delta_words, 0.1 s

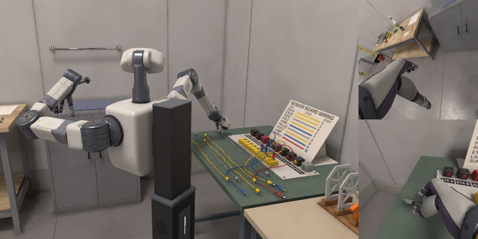R 285 661 2012, -15 79 59, 97 0 24, 11, tips 15 28 124, 15 66 125, 7 43 74, -10 40 66, -22 39 60. L -591 432 1555, 0 100 0, 80 0 -59, 96, tips 15 12 123, 21 -106 124, 4 -106 125, -13 -107 122, -28 -104 102. Base. Camera 710, 0 29 96, 100 0 0

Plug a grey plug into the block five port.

R down 2 away 3 close 1t500499500i500501500m500500500r500500500l500500500 L right 0 B500500500
